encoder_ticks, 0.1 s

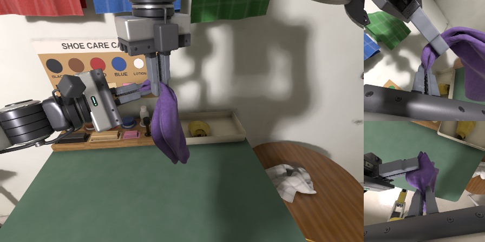R joints 121 11 -97 76 -60 97 37, 444 -14 1117, 0 0 -100, 46 -89 0, 7. L joints 80 53 -85 116 -165 0 -166, 488 19 1095, 46 -89 0, -52 -27 -81, 4. Torso joints 377. Base. Head -8 36. Camera 127 -12 1266, 80 -11 -59, -14 -99 0
3423,2179,947,2909,1360,3157,2468,7,2955,2656,1084,3368,170,2045,163,4,377,0,0,2048,1956,2458

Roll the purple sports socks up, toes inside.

3429,2176,952,2895,1363,3169,2456,47,2955,2656,1084,3369,170,2045,163,0,377,0,0,2048,1956,2459
